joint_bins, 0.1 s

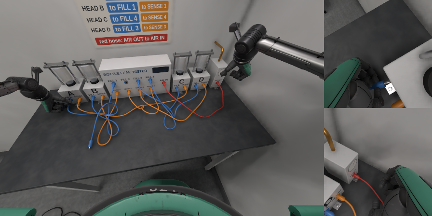R joints 86 57 -80 97 54 -91 121, 576 -318 1021, 27 24 -93, 24 -95 -17, 13, tips 17 27 106, 17 67 107, 7 43 74, -10 41 66, -21 39 60. L joints 82 74 -99 73 88 -56 106, 515 513 872, 33 -52 -79, 6 -82 57, 1, tips 15 -35 105, 19 -57 107, 7 -45 62, -10 -43 55, -22 -42 51. Torso joints 300. Base. Head 0 47. Camera 108 0 1350, 63 0 -78, 0 -100 0

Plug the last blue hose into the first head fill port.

128 128 128 128 128 128 128 34 128 128 128 128 128 128 128 128 128 128 128 128 128 128 128 128 128 128 128 128 128 128 0 128 128 128 128 128 128 128 128 128 128 128 128 128 128 128 128 128 128 128 128 128
